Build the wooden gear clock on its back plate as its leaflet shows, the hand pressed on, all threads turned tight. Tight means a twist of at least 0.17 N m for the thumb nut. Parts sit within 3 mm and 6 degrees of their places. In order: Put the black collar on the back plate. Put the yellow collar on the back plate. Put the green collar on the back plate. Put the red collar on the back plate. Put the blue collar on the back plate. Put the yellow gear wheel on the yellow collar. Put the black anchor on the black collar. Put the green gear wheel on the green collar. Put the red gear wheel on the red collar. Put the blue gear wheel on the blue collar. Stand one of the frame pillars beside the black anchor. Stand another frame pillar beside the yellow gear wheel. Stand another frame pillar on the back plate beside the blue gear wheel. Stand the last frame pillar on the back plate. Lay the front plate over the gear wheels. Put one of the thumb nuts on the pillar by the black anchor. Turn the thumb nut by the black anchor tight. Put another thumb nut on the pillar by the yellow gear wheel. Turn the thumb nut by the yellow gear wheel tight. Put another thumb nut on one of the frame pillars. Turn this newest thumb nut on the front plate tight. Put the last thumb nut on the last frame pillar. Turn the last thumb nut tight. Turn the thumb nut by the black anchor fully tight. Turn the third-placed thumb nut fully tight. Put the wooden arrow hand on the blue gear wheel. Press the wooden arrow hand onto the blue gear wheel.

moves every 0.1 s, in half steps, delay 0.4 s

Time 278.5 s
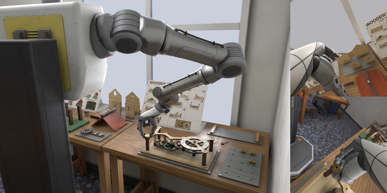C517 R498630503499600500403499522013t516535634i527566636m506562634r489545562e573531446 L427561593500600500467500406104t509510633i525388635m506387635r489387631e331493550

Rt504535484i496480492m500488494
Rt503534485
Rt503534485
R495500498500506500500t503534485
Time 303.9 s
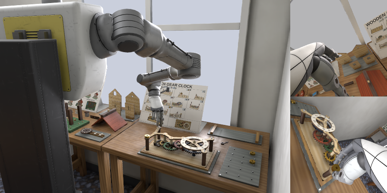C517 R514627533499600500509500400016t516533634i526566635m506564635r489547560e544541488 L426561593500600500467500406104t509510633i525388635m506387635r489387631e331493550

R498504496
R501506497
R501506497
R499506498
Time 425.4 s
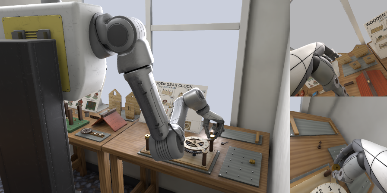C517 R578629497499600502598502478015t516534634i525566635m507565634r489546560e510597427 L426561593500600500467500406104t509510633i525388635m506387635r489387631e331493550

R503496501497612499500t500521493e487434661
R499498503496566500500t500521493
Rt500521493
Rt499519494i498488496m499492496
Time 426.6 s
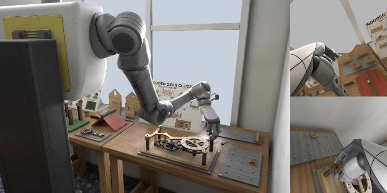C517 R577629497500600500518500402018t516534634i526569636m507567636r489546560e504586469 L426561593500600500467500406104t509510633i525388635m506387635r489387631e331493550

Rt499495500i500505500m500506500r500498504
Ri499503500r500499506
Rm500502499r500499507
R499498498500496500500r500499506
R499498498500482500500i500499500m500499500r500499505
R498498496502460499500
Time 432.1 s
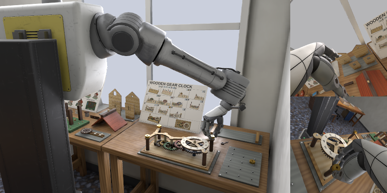C517 R578629497501600498403501523015t516535634i527565636m507566635r489544563e568549425 L427561593500600500467500406104t509510633i525388635m506387635r489387631e331493550

R498500494502616499500t501519494r500502499e473512403
R497500497504612498500t501518494e448550416
R495500498504606498500t501518494i496488496e421592435
R495498498504606498500t501519494m500492497
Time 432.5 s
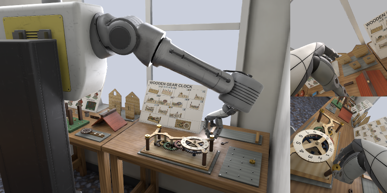C517 R578629497500600498441502581014t516535634i527566636m507566635r489545561e567548403 L427561593500600500467500406104t509510633i525388635m507387635r489387631e331493550

R496498500501612497500t501519494
R497498499501616497500t501519494e360644532
R497498499500616496500t501519494
R497498499498616496500t501519494
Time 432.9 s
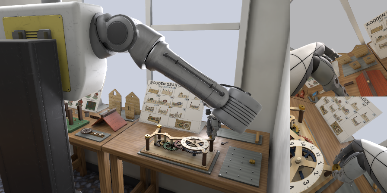C517 R578629497498600499513501599015t516534634i526565636m507566635r489547560e553563389 L427561592500600500467500406104t509510633i525388635m506387635r489387631e331493550

R497498499498616496500t501519494
R498498501499616498500t501519494e415558629
R498498501497616499500t501520493
R498498501497614499500t501520493i498489496
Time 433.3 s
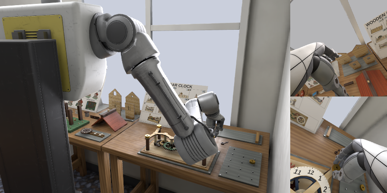C517 R578629497499600501586501551015t516534634i526565636m507566635r489547560e527588399 L427561593500600500467500406104t509510633i525388635m506387635r489387631e331493550

R498498501497614499500t501520493m500493497e463500645
R498498501497616499500t501520493
R498498501496616500500t501520493
R501496502497616499500t501520493
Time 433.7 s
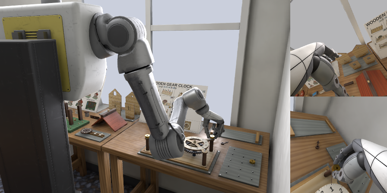C517 R578629497499600502599501483015t516534634i526565636m507565635r489547560e511597425 L427561593500600500467500406104t509510633i525388635m506387635r489387631e331493550

R503494501497616499500t501520493e485442662
R500496500498590501500t501520494e481440642
R494498502496546502500t501521493i498492497
Rt501519494m499491496
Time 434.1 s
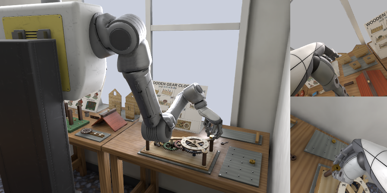C517 R578629497501600502547501412015t516534634i526564635m507566635r489547560e507593452 L426561593500600500467500406104t509510633i525388635m506387635r489387631e331493550

Rt500517494i497488496m499490496
R498498496500500500500t500518494
R497498499t500509497i499494498m500495498
Rt500501500i500501500m501500500
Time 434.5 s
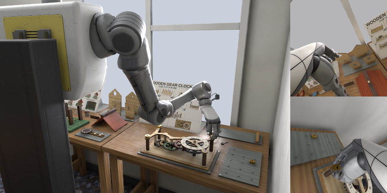C517 R578629497500600500518500402014t516535634i527565635m507567635r489547560e504585470 L427561593500600500467500406104t509510633i525388635m506387635r489387631e331493550

Rt500499500m501501500
Ri500501500m500501500
R499498498t500499500m500501500
Ri500501500m500501500
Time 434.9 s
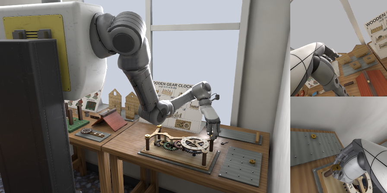C517 R578629497500600500518500402016t516535634i527566636m506568635r489547560e504585470 L427561593500600500467500406104t509510633i525388635m507387635r489387631e331493550

Rt499495500i499505500m500505500
Rt499495500i499507499m500506499r500498505
Ri499506499m500504499r500497507
Ri499502500m500501500r500498508
R499498498500492500500m500499500r500499506
R499498498500476500500
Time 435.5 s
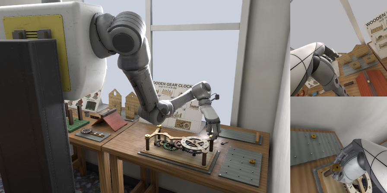C517 R578629497500600500518500402026t515530634i526572636m507573635r489546561e504585470 L427561593500600500467500406104t509510633i525388635m507387635r489387631e331493550

R498498496502448499500i500499500m500499500r500499502
R498498494502414499500r500500501
R498500494500390500500r500500501
R498500496500382500500
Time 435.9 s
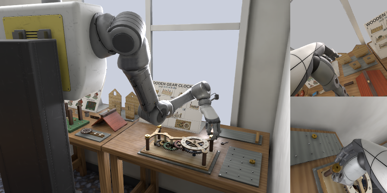C517 R578629498500600500525500403029t515528634i525574636m507574635r489544570e503586468 L427561593500600500467500406104t509510633i525388635m506387635r489387631e331493550

R500498496502380499500e510538362
R503498497502380499500e560522328
R500500496502378499500e580502324
R498502494501378502500
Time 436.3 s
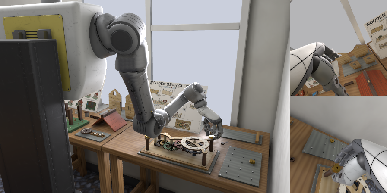C517 R578629497500600500587500450029t515528634i526573636m507573635r489544571e498596450 L426561593500600500467500406104t509510633i525388635m506387635r489387631e331493550

R498500496503378503500e583466361
R501498497503380503500
R501496497503380501500
R501496497503378503500
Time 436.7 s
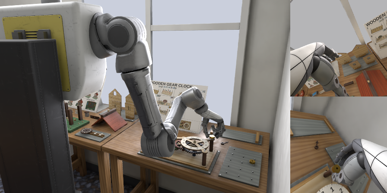C517 R578629497500600499598500522029t515528634i526573636m507573635r489544571e510597417 L427561593500600500467500406104t509510633i525388635m506387635r489387631e331493550

R503496497503380503500
R505496496503380503500
R503496497502382504500e631366519
R506492498502382504500e601400560
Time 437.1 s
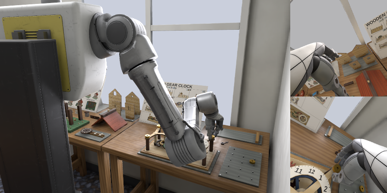C517 R577629497501600498547501588029t515528634i526573636m507573635r489544571e533583394 L427561593500600500467500406104t509510633i525388635m506387635r489387631e331493550

R503492501502380504500e567442589
R501490502502380504500e545470609
R499490503500380504500
R499492503499380503500
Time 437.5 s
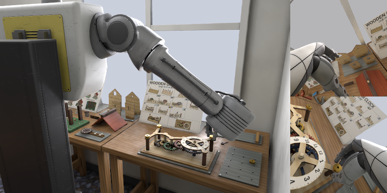C517 R578630496501600498466502594029t515528634i526573636m507573635r489544571e559558395 L427561593500600500467500406104t509510633i525388635m506387635r489387631e331493550

R499492503499378503500
R498492501498378501500
R498492501497378499500
R498494501497380499500e498480598
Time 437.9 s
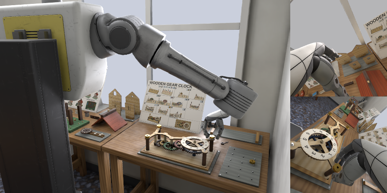C517 R578630497501600500407501537029t515528634i526573636m507573635r489544571e566554417 L427561593500600500467500406104t509510633i525388635m507387635r489387631e331493550

R498494501497406499500e503474575
R500494500497450499500
hold
hold
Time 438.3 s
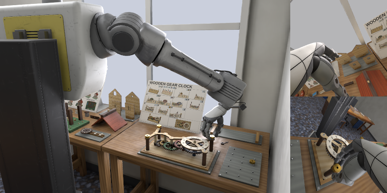C517 R578629497500600501411501454029t515528634i526573635m507573635r489544571e566551437 L427561593500600500467500406104t509510633i525388635m506387635r489387631e331493550

hold
hold
Rt500501500i500498500m500499500
Rt501504500i500495500m500495500
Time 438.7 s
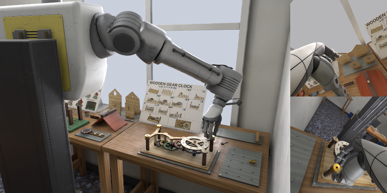C517 R578629497500600500424500435029t515528634i526573635m507573635r489544571e566549441 L427561593500600500467500406104t509510633i525388635m506387635r489387631e331493550

Ri500495500
Rt501504500i500495500m500495500
Rt500503500i500499500m500495500
Rt500503500m500495500
Rt500501501m500501500
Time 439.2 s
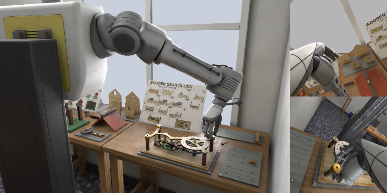C517 R578629497500600500424500436024t515530634i526570636m507571635r489544571e566549441 L427561593500600500467500406104t509510633i525388635m506387635r489387631e331493550

Rt500506498i499494498m500497498r500500499
Rt501512497i499491498m500494497r500500497
Rt501512496m500492497
R499496498500508500500t501512496i499491497r500500497
R499498498500548500500t501514496i498490497m499492497r500500497
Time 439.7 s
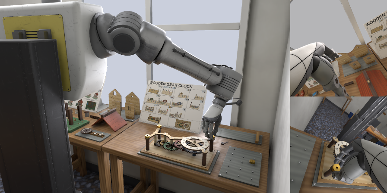C517 R578629497500600500424500436017t516534634i526568635m507567635r489544570e566549441 L427561593500600500467500406104t509510633i525388635m506387635r489387631e331493550

R501498497500592500500t501516495i498489497m499491497r500500497
R500498496500618500500t501518494i498489497m499491496r500500497
R500498496500624500500t501518494r500501497
R500498496500626500500t501518494r500501497e504500390
R500498496502626499500t501518494m500492497r500501497
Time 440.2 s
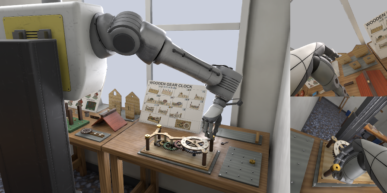C517 R578629497500600500412500453016t516534634i526567635m507566635r489544567e567549437 L427561593500600500467500406104t509510633i525388635m506387635r489387631e331493550

R500498496502626499500t501518494
R500498494502626499500t501518494r500501498
R498500494504618498500t501518494e472510397
R496498495504612498500t501518494r500502499e448548411
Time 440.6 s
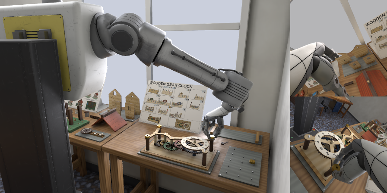C517 R578629497501600498411501546015t516535634i526567636m507565635r489545562e568549415 L427561593500600500467500406104t509510633i525388635m506387635r489387631e331493550

R495498498504610500500t501517494i498488496e420592432
R495498498504612498500t501518494
R496498500503616497500t501518494i498489496e368646494
R496498500501620497500t501518494
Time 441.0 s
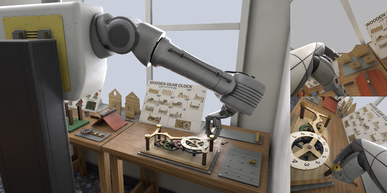C517 R578629497500600498474502597015t516535634i526567636m507566635r489546560e563552394 L427561593500600500467500406104t509510633i525388635m506387635r489387631e331493550

R496498500501624497500t501518494
R496498502498626496500t501518494
R496498502498626496500t501519494i498490497
R496496502499626498500t501519494
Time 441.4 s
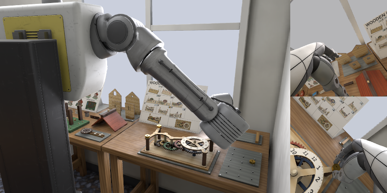C517 R578629497498600500542501591015t516534634i526567635m507565635r489547560e539578391 L427561592500600500467500406104t509510633i525388635m506387635r489387631e331493550

R498496501499626498500t501519494e433530651
R498498501497626499500t501519493m499493497
R499496503497626499500t501520493
R499496503497624499500t501520493m500494497e487474655
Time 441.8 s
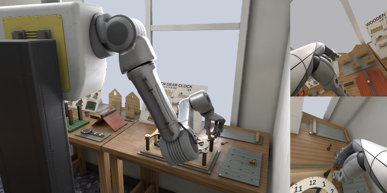C517 R578629497499600501597501526015t516534634i526566635m507565635r489547560e515596414 L427561593500600500467500406104t509510633i525388635m506387635r489387631e331493550

R501496502497624499500t501520493
R504494500497626499500t501519494e489440671
R501496502498598501500t501520494e481438653
R497498503496552502500t501521493i499492498
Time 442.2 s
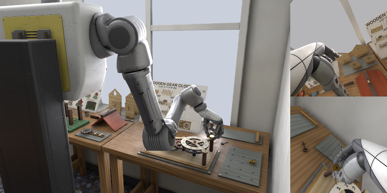C517 R578629497500600502582501442015t516534634i526566635m506565635r489547560e507595443 L426561593500600500467500406104t509510633i525388635m506387635r489387631e331493550

Rt501519494i498490497
Rt501518494m499491497
Rt501518494
Rt500509497i499494498m500496498
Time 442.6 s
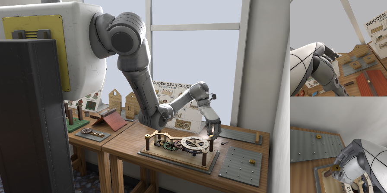C517 R578629497500600501519501402015t516535634i526567636m507566635r489547560e504586469 L426561593500600500467500406104t509510633i525388635m506387635r489387631e331493550

Rt500501500i501500500m501500500
Rt500499500i501501500m501501500
Ri500501500m500501500
Ri500501500m500501500
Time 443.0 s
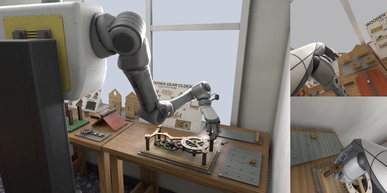C517 R578629497500600500518500402015t516535634i525567636m506566635r489547560e504586469 L426561593500600500467500406104t509510633i525388635m506387635r489387631e331493550

Rt500499500i500501500m500501500
Rt499495500i500505500m500505500
Rt499494500m500506500r500498505
Rt499496500i499503499
Rt500499500m500502500r500499506
R499498498500492500500r500499506
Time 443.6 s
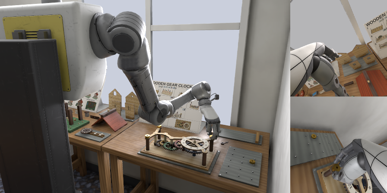C517 R578629497500600500518500402025t515530634i526572636m507571635r489547560e504586470 L427561593500600500467500406104t509510633i525388635m506387635r489387631e331493550

R499498498500476500500m500499500r500499505
R498498496502450499500r500498504
R498500494502418499500r500499502
R498500494500394500500
